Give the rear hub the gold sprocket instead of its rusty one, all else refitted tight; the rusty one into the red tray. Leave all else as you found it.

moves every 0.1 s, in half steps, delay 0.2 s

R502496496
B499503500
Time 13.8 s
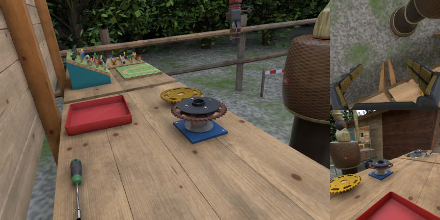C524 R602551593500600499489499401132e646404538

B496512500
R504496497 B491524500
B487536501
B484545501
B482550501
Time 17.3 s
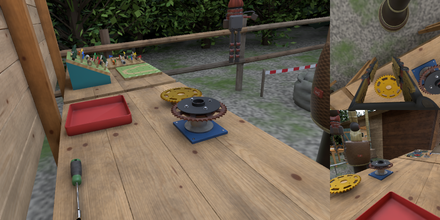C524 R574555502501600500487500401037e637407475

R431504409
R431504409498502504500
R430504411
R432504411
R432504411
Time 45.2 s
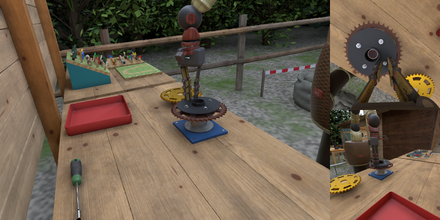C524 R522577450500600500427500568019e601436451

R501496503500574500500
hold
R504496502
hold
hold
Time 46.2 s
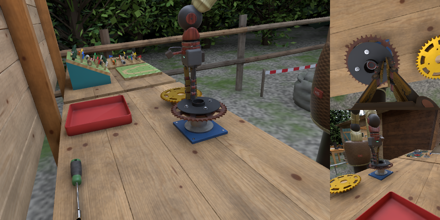C524 R523577449501600499472501596007e601437451

R504496502501380503500
R503496504499380502500
R503496504500382500500
R503496504500382500500
R503496504502382501500
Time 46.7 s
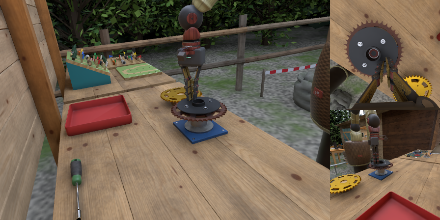C524 R523577450501600499404501527007e601437451

R501496503501382503500
R501496503500388500512
R501496503500426500500
hold
R502496501
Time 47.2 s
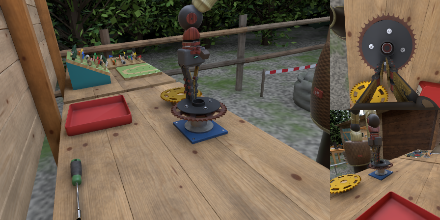C524 R523577450501600499420500440007e601437451

hold
hold
hold
hold
hold
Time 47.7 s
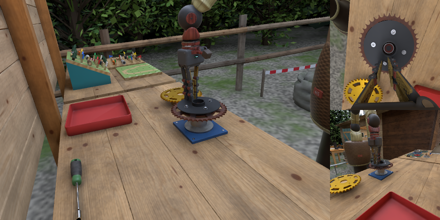C524 R523577450500600499421500439019e601436451

hold
R502496501500506500500
R502496501500544500500
R502496501500588500500
R502498501500614500500
R502498501499618502500
R503498504499618502500
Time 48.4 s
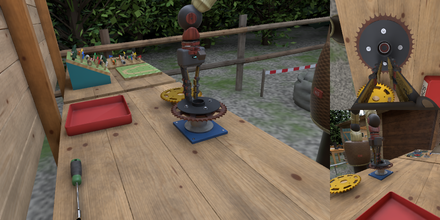C524 R522577450501600500401501483019e601437451

R503496504497618501500
R504496502498618499500
R502496501498618499488
R502496501500618500500
R502496501500610500481
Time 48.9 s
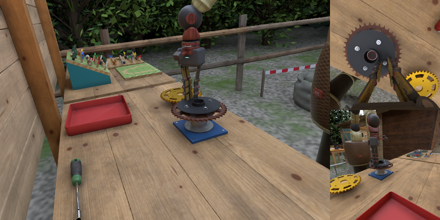C524 R523577450500600499434501575019e601437451

R504496502500572500500
R504496502500532500500
hold
hold
hold
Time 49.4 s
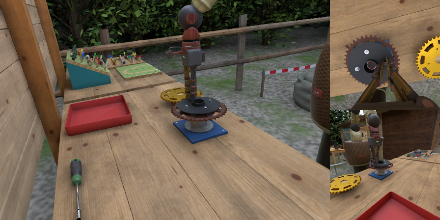C524 R523577449500600499482501598007e601437451

hold
hold
R503496504500454500500
R504496502500408500500
R504496502500382500500
R504496502501380503500
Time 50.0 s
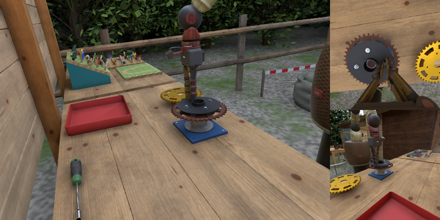C524 R523577449501600499454501589007e601437451

R503496504499382502500
R503496504500382500500
R503496504500382500500
R503496504502382501500
R503496504501382503500
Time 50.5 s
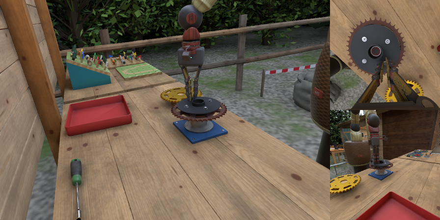C524 R523577450501600499400501507007e601436451

R501496503500388500512
R501496503500426500500
hold
hold
hold
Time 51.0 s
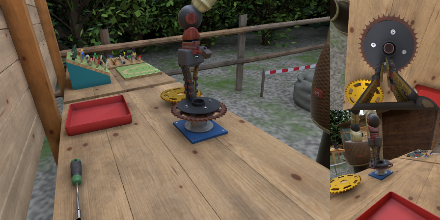C524 R523577450500600499421500438010e601436451

hold
hold
hold
R502496501500506500500
R502496501500544500500
R502496501500588500500
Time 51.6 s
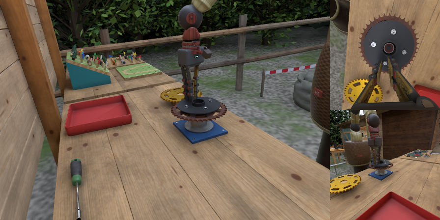C524 R523577450500600499420500440019e601436451

R502498501500614500500
R502496501497618501500
R504496502497618501500
R504496502500618500500
R504498502500618500500
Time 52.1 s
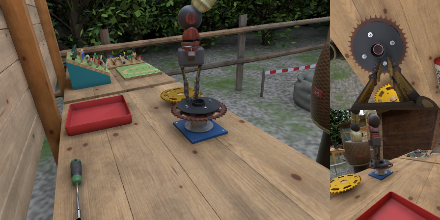C524 R522577450500600499401500514019e601437451

R502496501500618500488
R504496502500618500500
R501496503500610500481
R502498501500574500500
hold
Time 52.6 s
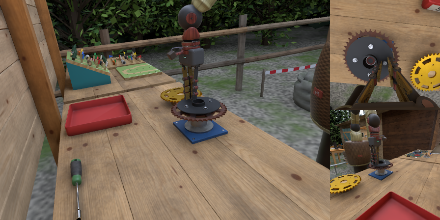C524 R523577450500600500459500591019e601436451

R504496502
hold
hold
hold
hold
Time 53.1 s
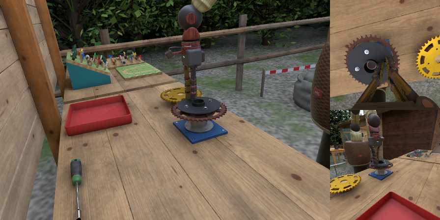C524 R523577449501600500481501598007e601437451

R503496504499454502500
R504496502499410502500
R504496502500384500500
R503496504502380501500
R503496504502380501500
R503496504500382500500
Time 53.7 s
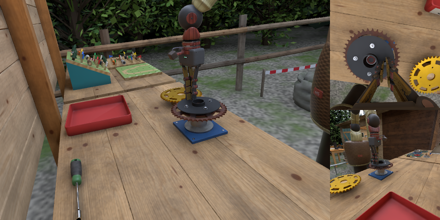C524 R523577450501600499430501571007e601436451

R503496504500382500500
R503496504500382500500
R503496504499382502500
R501496503500390500512
R501496503500426500500
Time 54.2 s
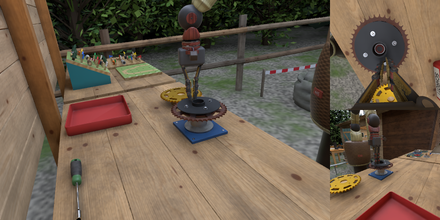C524 R523577450501600499403500477007e601436451

hold
hold
hold
hold
hold
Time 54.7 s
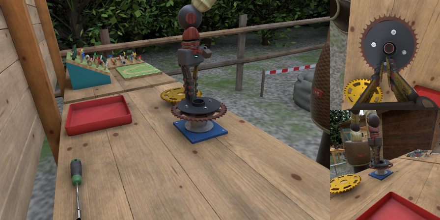C524 R523577450501600499421500438012e601437451

hold
R502496501499506502500
R502496501500544500500
R502496501500588500500
R502496501500614500500
R504498502500618500500
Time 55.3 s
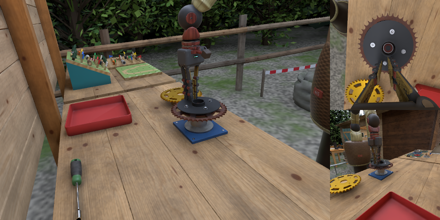C524 R523577450501600499411500454019e601437451

R504498502500618500500
R504496502500618500500
R502496501499618502500
R502496501499618502488
R504496502498618499500
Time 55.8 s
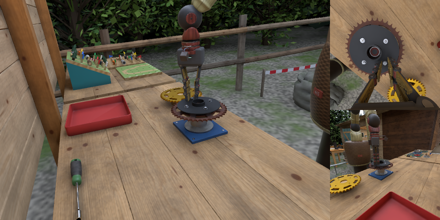C524 R523577450501600500414501552019e601436451

R504496502498610499481
R501496503500574500500
hold
hold
hold
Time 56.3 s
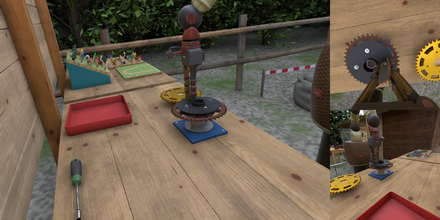C524 R523577450500600499481501598008e601436451

hold
hold
hold
R503496504500454500500
R504496502500410500500
R504496502501382503500
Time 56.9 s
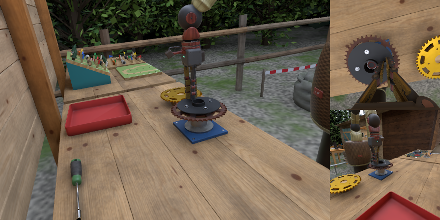C524 R523577449501600499480501598007e601437451

R503496504501380503500
R503496504500380500500
R503496504500382500500
R503496504500382500500
R503496504501382503500
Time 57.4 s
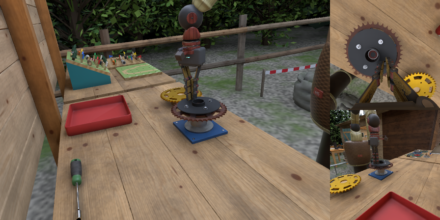C524 R523577450501600499407501537007e601436451

R501496503502382501500
R501496503502390501512
R501496503500426500500
hold
hold
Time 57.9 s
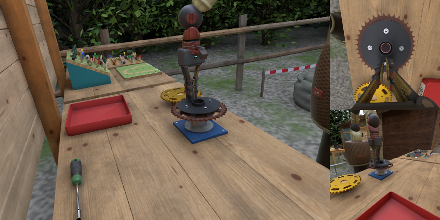C524 R523577450500600500418500443007e601436451

hold
hold
hold
hold
R502496501500508500500
R502496501500544500500
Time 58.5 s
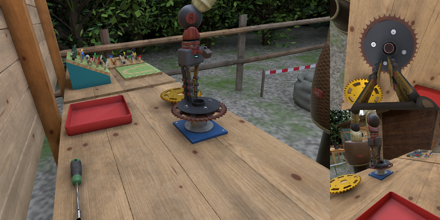C524 R523577450500600499421500439019e601436451

R502496501500586500500
R502498501500612500500
R502498501500618500500
R502496501498618499500
R504496502497618501500
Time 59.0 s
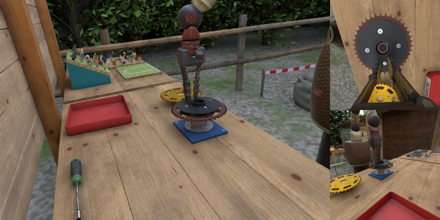C524 R522577450500600500400500493019e601437451

R503496504499618502500
R504498502500618500488
R502496501500618500500
R502496501500612500481
R504496502500574500500
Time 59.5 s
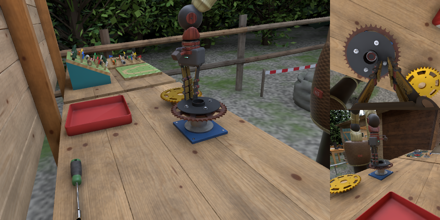C524 R522577450500600499442501581019e601436451

hold
hold
R503498504500500500500
hold
hold
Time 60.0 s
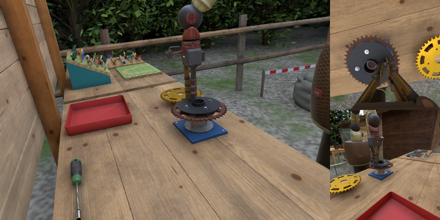C524 R523577450500600499481501598008e601436451

hold
R501496503500454500500
R504496502500408500500
R504496502499382502500
R503496504501382503500
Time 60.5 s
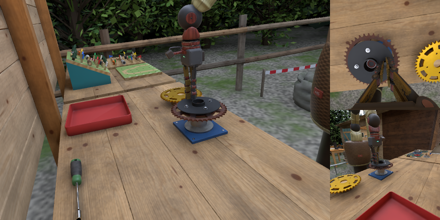C524 R523577449501600499454501589007e601437451

R503496504502382501500
R503496504502382501500
R501496503500382500500
R501496503500382500500
R501496503500382500500
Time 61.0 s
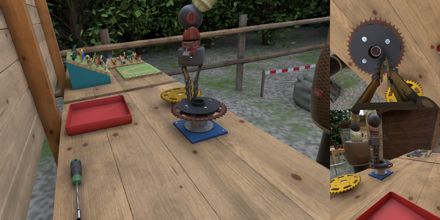C524 R523577450500600500402500517007e601436451

R501496503500388500512
R501496503499426502500
hold
hold
R502496501500500500500
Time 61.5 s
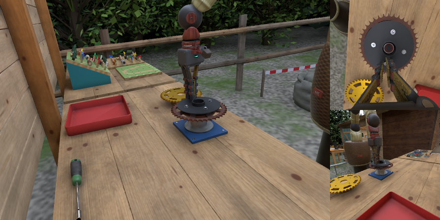C524 R523577450500600499421499438007e601436451

hold
hold
hold
R504496502500508500500
R501496503500546500500
R499498502500588500500
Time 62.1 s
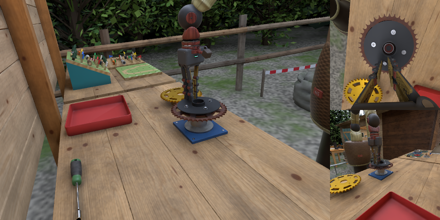C524 R523577450500600499421500439019e601436451

R502498501500612500500
R504498502500618500500
R504496502500618500500
R502496501500618500500
R502496501500618500500
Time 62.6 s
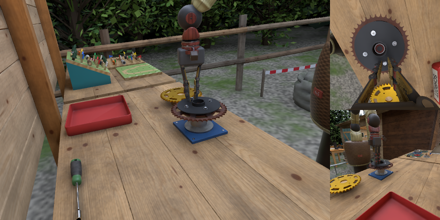C524 R522577450500600500401500514019e601436451

R504496502499618502488
R504496502499618502500
R504496502498612499481
R502496501498574499500
hold
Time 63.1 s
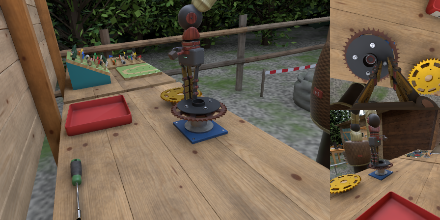C524 R523577450500600500459500591016e601436451

hold
hold
hold
hold
hold
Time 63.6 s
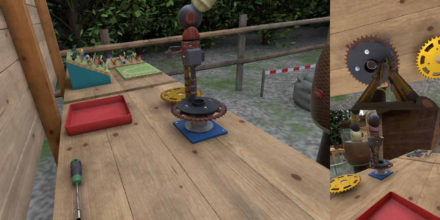C524 R523577449501600499481501598007e601437451

R503496504502454501500
R504496502501410503500
R504496502501382503500
R503496504500380500500
R503496504500382500500
R503496504500382500500
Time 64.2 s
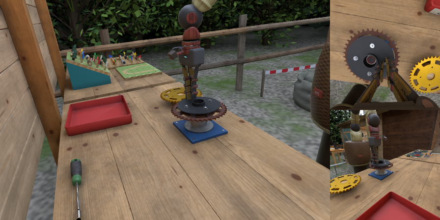C524 R523577450500600499429501571007e601436451

R503496504501382503500
R501496503502382501500
R501496503500382500500
R501496503500388500512
R501496503499426502500
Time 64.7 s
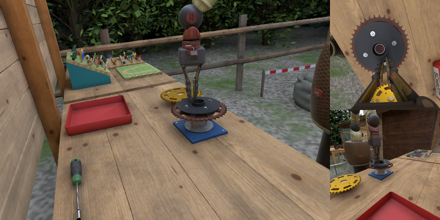C524 R523577450500600500403500477007e601436451

hold
hold
R502496501500500500500
hold
hold
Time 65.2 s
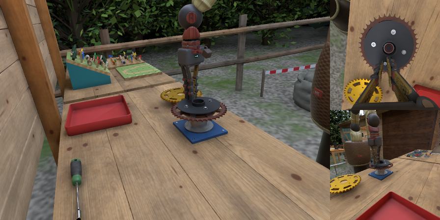C524 R522577450500600499421499438019e601436451

hold
R504498502500508500500
R502498501500546500500
R502498501500588500500
R501496503500612500500
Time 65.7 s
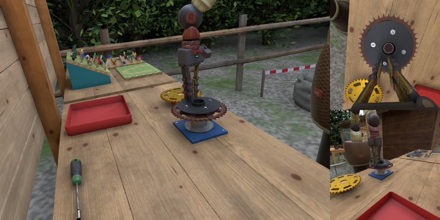C524 R523577450500600499415500447019e601436451

R504496502498618499500
R504496502498618499500
R504496502500618500500
R501496503500618500500
R502496501500618500488
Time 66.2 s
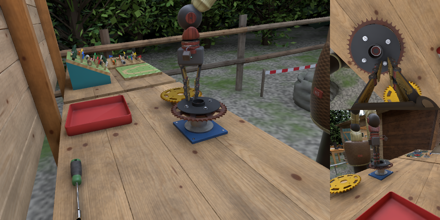C524 R523577450501600499410501543019e601436451

R504496502500618500500
R504498502500610500481
R504498502499574502500
hold
R502496501500506500500
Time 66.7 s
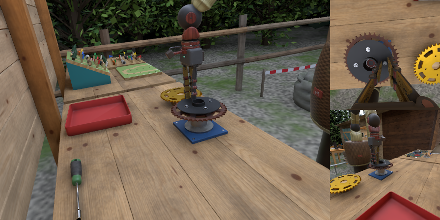C524 R522577450500600499478501598017e601436451

R501494503
hold
hold
hold
R503496504499454502500
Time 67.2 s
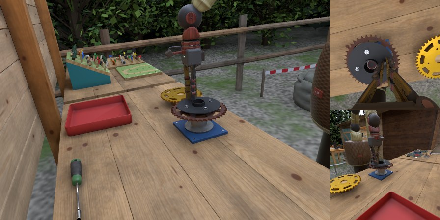C524 R523577449501600499481501598007e601436451

R503496504499408502500
R503496504502382501500
R503496504502380501500
R503496504502380501500
R503496504499380502500
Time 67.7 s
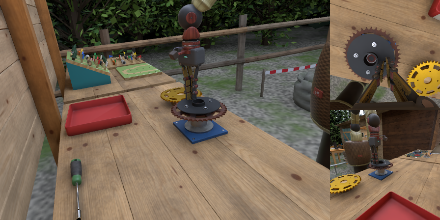C524 R523577450501600499423501564007e601436451

R503496504499382502500
R503496504500382500500
R501496503502382501500
R501496503502388501512
R501496503499426502500
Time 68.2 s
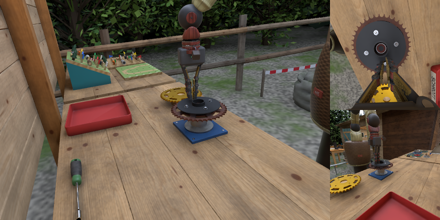C524 R523577450501600499406500467007e601436451

hold
R501496503500496500500
hold
hold
hold
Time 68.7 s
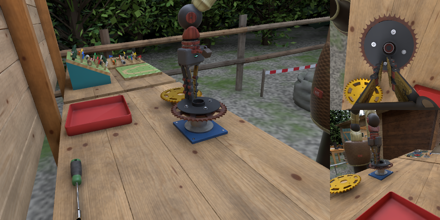C524 R522577450500600499421500439019e601436451

hold
R502496501500506500500
R502496501500538500500
R502496501500574500500
R502498501500596500500
R502498501500600500490
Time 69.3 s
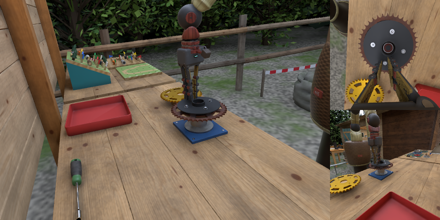C524 R522577450501600499412500452019e601436451

R504496502499600502500
R504496502499594502488
R504496502500564500500
hold
hold
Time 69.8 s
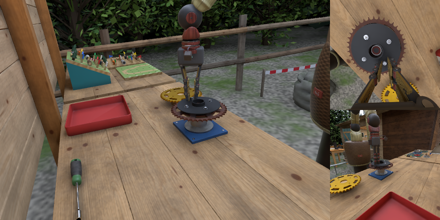C524 R523577450500600499405500533012e601436451

hold
hold
R501498503499456502497
R501498503499412502500
R501498503499386502500
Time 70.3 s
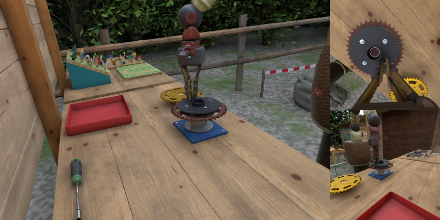C524 R523577450501600499405501530007e601436451

R501496503500390500500
R501492503500428500500
R502486501500468500500
hold
hold
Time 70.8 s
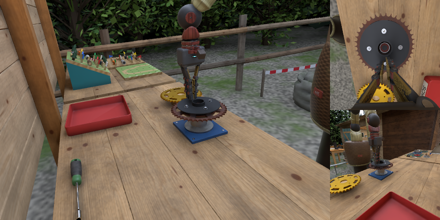C524 R523576450501600499408501461007e601436451

hold
hold
R503490504
R503486504
R503484504
R504488500499502502500
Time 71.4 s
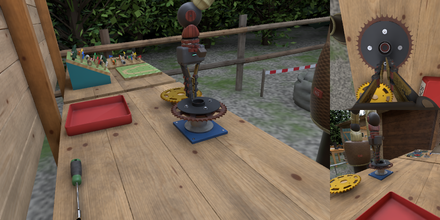C524 R522575450501600499408500461007e602435451

R508480488499506502500
R511470472500512500500
R518472444500524500500
R526482419500534500500
R533494398500542500500
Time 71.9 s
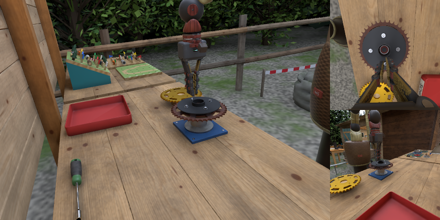C524 R524570446500600499406500466007e604432450

R533494390500546500500
R532496387498550499500
R534496388498550499500
R533498390498550499500
R534504392498546499500
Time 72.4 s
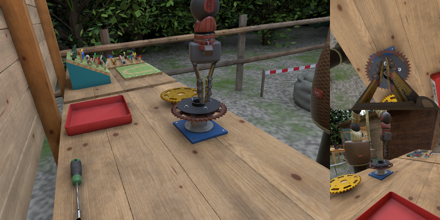C524 R532569417500600500400500508007e609429434

R528534409497538501500
R521568433497528501500
R512594466498516499500
R504600491
R503592504
